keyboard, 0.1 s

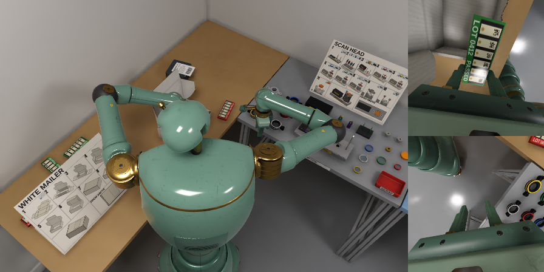R 251 1259 958, 0 100 -1, -8 1 100, 40. L -127 1306 979, 0 100 -1, 80 0 -60, 51. Base. Camera 2301, 0 81 59, 100 0 0

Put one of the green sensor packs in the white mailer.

L> d2 f5 w22 x10
